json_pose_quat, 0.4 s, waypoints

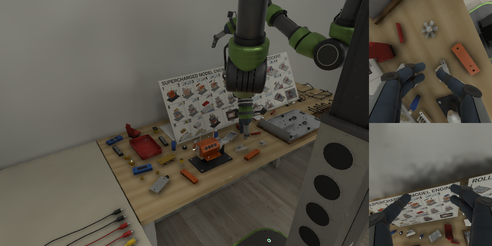R 596 -134 1170, 64 1 -77, -11 -99 -11, 73, tips 0 -46 145, 12 44 147, -12 44 147. L 326 -57 850, 11 -20 -97, -80 56 -20, 20, tips 0 19 146, 12 -18 147, -12 -17 147. Base. Camera -310 622 1421, 75 -44 -50, -52 -85 -3
{"right": {"position": [0.596, -0.134, 1.170], "rotation": [0.033, -0.937, 0.071, -0.341], "gripper": 0.073, "thumb": [0.000, -0.046, 0.145], "index": [0.012, 0.044, 0.147], "middle": [-0.012, 0.044, 0.147]}, "left": {"position": [0.326, -0.057, 0.850], "rotation": [0.004, -0.454, 0.884, -0.114], "gripper": 0.020, "thumb": [0.000, 0.019, 0.146], "index": [0.012, -0.018, 0.147], "middle": [-0.012, -0.017, 0.147]}, "base": [0.000, 0.000, 0.000]}

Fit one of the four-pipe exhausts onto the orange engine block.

{"right": {"gripper": 0.074, "index": [0.012, 0.045, 0.147], "middle": [-0.012, 0.045, 0.147]}, "left": {"position": [0.291, -0.046, 0.867], "rotation": [0.034, -0.175, 0.982, -0.069], "gripper": 0.070, "thumb": [0.000, 0.044, 0.146], "index": [0.012, -0.044, 0.147], "middle": [-0.012, -0.043, 0.147]}}
